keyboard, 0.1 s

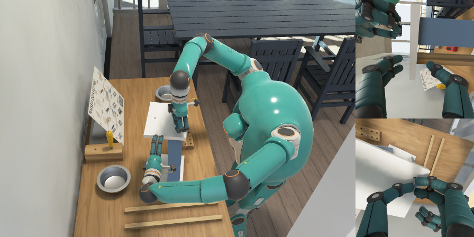R 36 879 877, 2 100 -7, 38 -7 -92, 0, tips 0 -9 129, 12 8 130, -12 5 129. L -44 915 824, 10 0 100, 0 100 0, 49, tips 0 33 145, 12 -33 147, -12 -32 147. Base. Camera 1283, 2 68 73, 100 -4 0

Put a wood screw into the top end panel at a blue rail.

R> f1 L> x1
